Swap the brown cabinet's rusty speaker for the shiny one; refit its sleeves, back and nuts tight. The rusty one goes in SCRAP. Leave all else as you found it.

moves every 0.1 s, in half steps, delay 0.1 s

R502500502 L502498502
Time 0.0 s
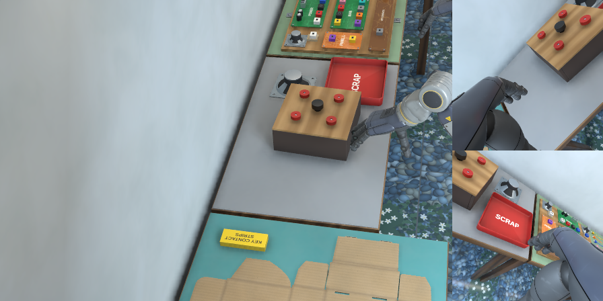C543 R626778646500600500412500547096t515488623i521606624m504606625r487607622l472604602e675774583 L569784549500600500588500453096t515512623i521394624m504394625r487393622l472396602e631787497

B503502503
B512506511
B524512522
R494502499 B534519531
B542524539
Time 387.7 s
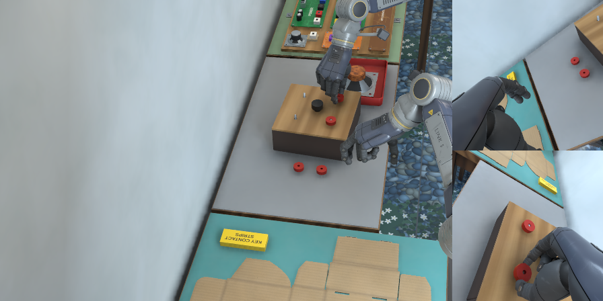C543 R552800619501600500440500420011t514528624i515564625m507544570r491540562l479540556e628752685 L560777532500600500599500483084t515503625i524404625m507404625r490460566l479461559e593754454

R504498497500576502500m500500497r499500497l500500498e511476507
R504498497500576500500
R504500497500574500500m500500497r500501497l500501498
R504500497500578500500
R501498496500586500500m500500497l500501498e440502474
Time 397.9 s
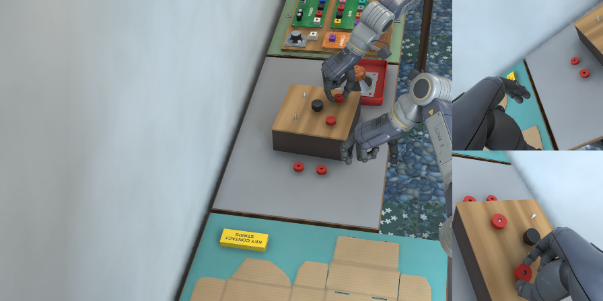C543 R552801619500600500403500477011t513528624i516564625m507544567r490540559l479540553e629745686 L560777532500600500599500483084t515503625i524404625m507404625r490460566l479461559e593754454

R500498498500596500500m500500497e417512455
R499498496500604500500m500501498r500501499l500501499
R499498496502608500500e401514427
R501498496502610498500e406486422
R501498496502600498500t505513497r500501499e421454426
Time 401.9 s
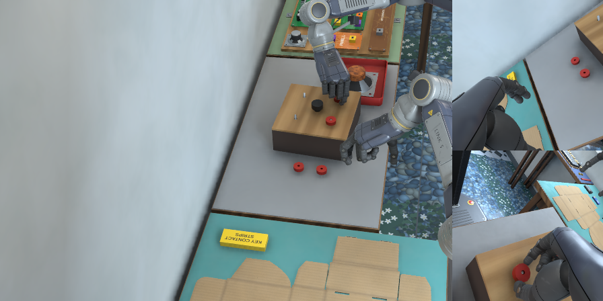C543 R552800619500600500530500405014t515526624i515567625m506543574r490540566l479539559e610752674 L560777532500600500599500483084t515503625i524404625m507404625r490460566l479461559e593754454

R502500502502598500500t500505499i500496499m500500499r500500499
R502498502500604500500t501512497i501490497m500500497r500500497l500501498e575488542
R502498498500600502500t501515497i502487496l501500497e559460534
R502498498500586502500t503513497m500500497r500500497l501500497e542446524
R502496498498572502500t503513497m500500497r500500497l501500498
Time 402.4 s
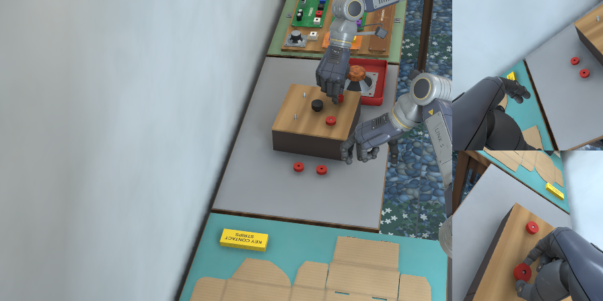C543 R552801619501600501447501415011t513527624i516564625m506543572r490540564l479539557e627749685 L560777532500600500599500483084t515503625i524404625m507404625r490460566l479461559e593754454

R502498498500568500500m500500497l500500498e505432503
R504498497500568500500t504514497m500500497r500500497l500500498
R504498497500566500500m500500497l500500498
R501498496498566500500m500500497r499500497l500501498
R501498496498574500500
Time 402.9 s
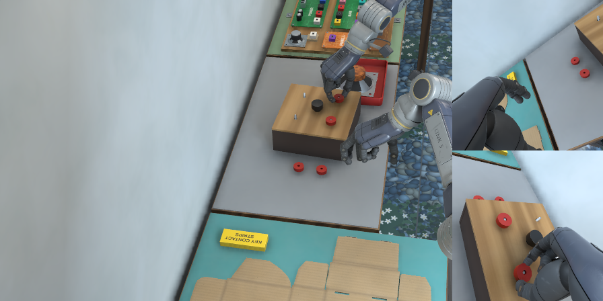C543 R552801619500600501406501465011t513528624i516564625m506543567r491540560l479539554e629734686 L560777532500600500599500483084t515503625i524404625m507404625r490460566l479461559e592754455

R501498496500584500500t505513497m500501497r500501498l500501498e438506472
R499498496500592500500
R499498496500602500500e407512440
R499498496500608500500t506513496m500501499r499501499l500501499
R499498496502610500500e411522424
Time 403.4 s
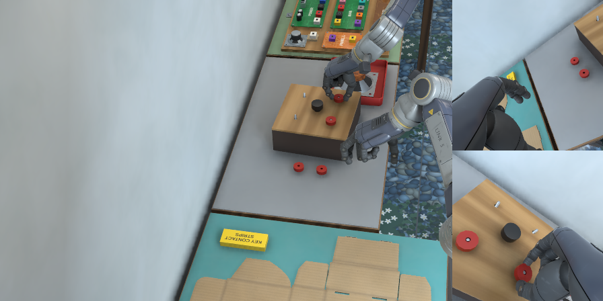C543 R552801620500600499411501545011t513528624i516564625m506544563r491541557l479541551e612736677 L560777532500600500599500483084t515503625i524404625m507404625r490460566l479461559e593754454

R499498496502602498500e425500424
R499498496502580498500t507513497r500502499e447474437
R499496496502548500500t504508498i501493498r500501500e470460458
R499496496500506500500t500501500i500499500r500499500e491452479
R500498498500464498500t499498500i500501500e514460510
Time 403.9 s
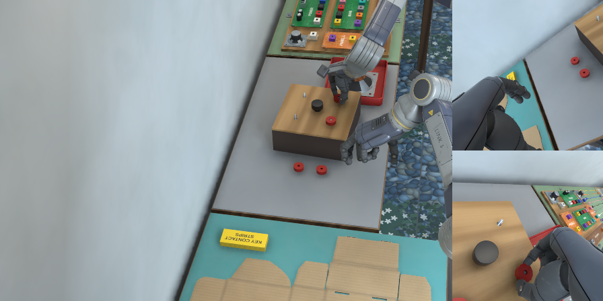C543 R552801619499600500470500595011t513529624i515565625m506545563r490542556l478541551e596733660 L560777532500600500599500483084t515503625i524404625m507404625r490460566l479461559e593754454

R502498500500426498500t500496500i501501500
R504498501500402498500t500496500i501502500
R504498501500394500500i500502500
R504500501500396500500t500498500m500499502r500500502l500499501e587490571
R504500501500404500500t501498500i499502500m500499506r500499506l501498505
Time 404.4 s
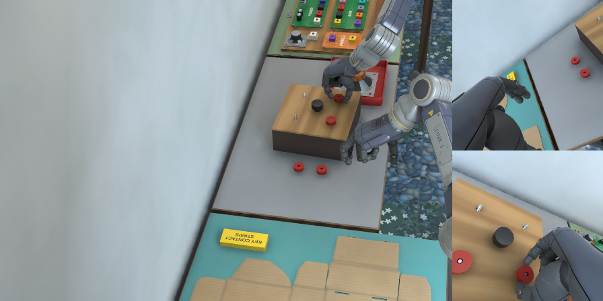C543 R552800619500600500415500553017t513524624i516568625m506545563r490541556l478541551e608726672 L560777532500600500599500483084t515503625i524404625m507404625r490460566l479461559e593754454

R502500502500414500500t502498500i500502500m500498507r500500504l500499504
R502500502498422500500m500499507r500500503
R502498502498432500500t501499501m500500502r500500502l500499504e546516526
R500498502498436500500m500500502l501499504e536532523
R500500502498438500500m500500502r500500502l501500504
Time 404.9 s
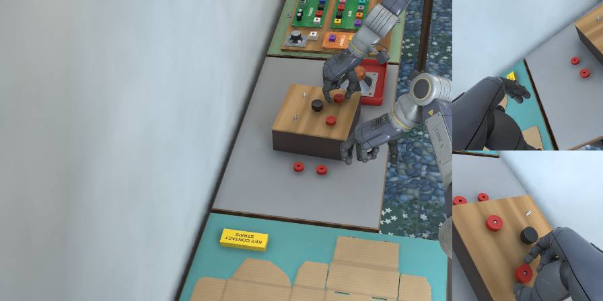C543 R552800619500600500403501476020t514522624i515571625m506543571r490540562l478540556e626726684 L560777532500600500599500483084t515503625i524404625m507404625r490460566l479461559e593754454

R500498502500438500500r500500502l501500502
R500498500500438502500m500500502r500500502e505568507
R502498498500436502500m500501502r500500502e498600502
R502500500500424500500e478618485
R502500500500410500500e455592470
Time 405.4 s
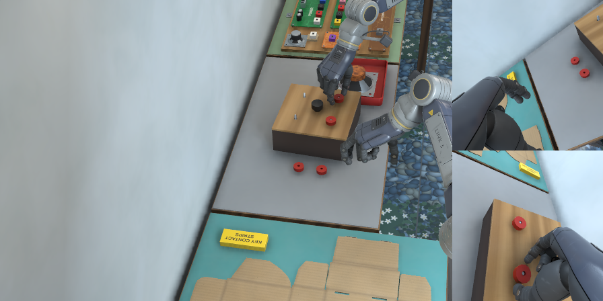C543 R552800619500600500433500425020t514522625i515571625m506543574r490540565l479539560e629742686 L560777532500600500599500483084t515503625i524404625m507404625r490460566l479461559e593754454

R502500500500400500500
R502500500502394502500t501502500
R504500497500406502500t501506500i500496500e421490453
R504498497500428500500t500506500
Rt500505500
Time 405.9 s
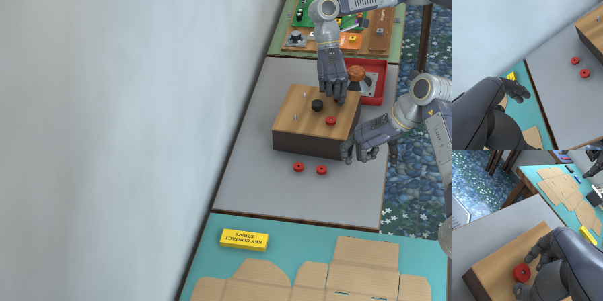C543 R552801619500600499518499402018t515524625i515570625m506544574r490540566l479539560e613754676 L560777532500600500599500483084t515503625i524404625m507404625r490460566l479461559e593754454

R502498502502508500500t500500499i500496500
R502500502502550500500
R502500500502586500500t500501499i500499500e567508543
R502498502500600502500t500507499i500497499m500500499l500500499
R502498502500600502500t501513498i501492498m500500497r500500497l500500498e572488540
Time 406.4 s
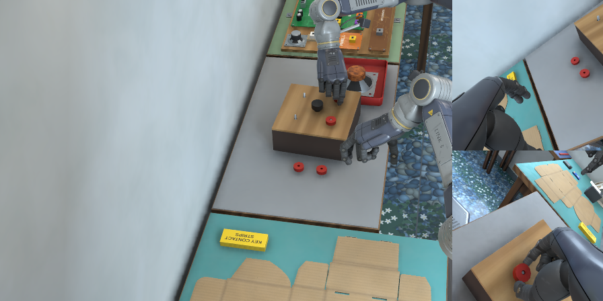C543 R552801619501600500497500400014t515525624i516566625m506544574r490540566l479539560e617755679 L560777532500600500599500483084t515503625i524404625m507404625r490460566l479461559e593754454

R502498498500596500500t503516496i502488496l501500497
R504498497498586500500m500500497r500500497e537462521
R503498495498576502500i501488496m500500497r500500497l501501497
R503498495500574502500m500500497e507476505
R503498495500574500500t505515497i501489497m500500497r500500497l500500498
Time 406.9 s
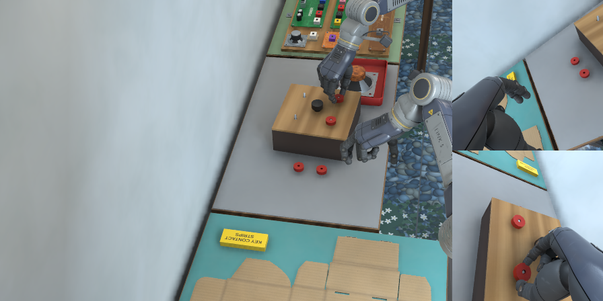C543 R552801620501600500422500437011t513528624i516564624m507544570r490540562l479539556e631747687 L560777532500600500599500483084t515503625i524404625m507404625r490460566l479461559e593754454

R501498496500574500500m500500497r500501497l500500498
R501500496502580500500
R501498494502588502500t506515496m500500497r500501498l500501498
R499498494500596502500e419514457
R499500496500602500500
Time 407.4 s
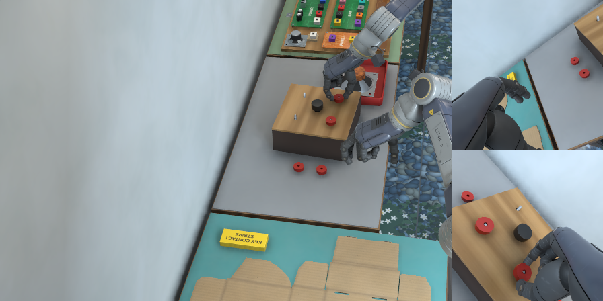C543 R552800620501600500400501508011t513529624i515565625m507544566r490541558l479540553e623747683 L560777532500600500599500483084t515503625i524404625m507404625r490460566l479461559e593754454

R497498496502608500500m500501498r499501499l500501499e401516427
R499500494502610500500e402484417
R499498494502600500500e419454425
R499498496504578499500t507514497r500501499e441450438
R498498498502552500500e464464457
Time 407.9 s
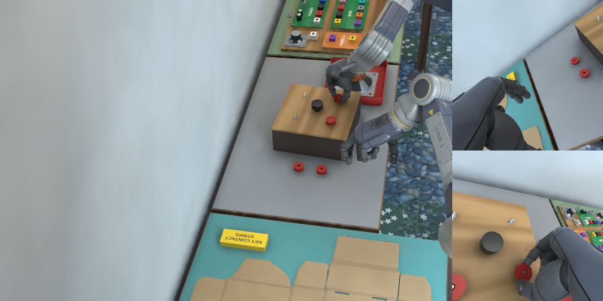C543 R552801619500600499452501588011t513529624i515565625m507545563r490542557l478541551e600745666 L560777532500600500599500483084t515503625i524404625m507404625r490460566l479461559e593754454

R498496498500526500500
hold
hold
R498498498
R502500500
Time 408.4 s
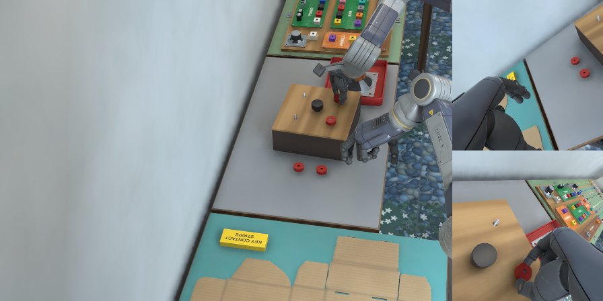C543 R552800619501600499475501597011t514530624i515566625m507545563r490543556l478541551e595741661 L560777532500600500599500483084t515503625i524404625m507404625r490460566l479461559e593754454

hold
hold
hold
R502500500
hold
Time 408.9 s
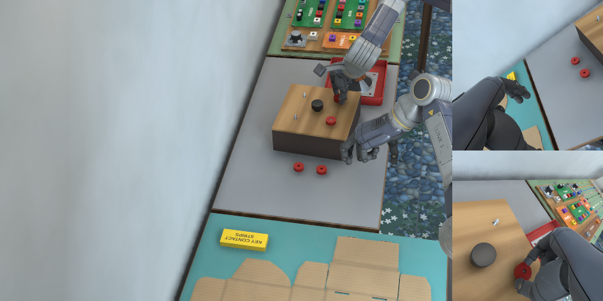C543 R553801619500600499475501597011t515530624i515566625m507545563r490543556l478541551e595741661 L560777532500600500599500483084t515503625i524404625m507404625r490460566l479461559e593754454

hold
hold
R498498500500484500500t503510497i501489497e505480505
R496500499500464502500t501504499i500496499
R496500499500440502500t500499500i500501500e527478531
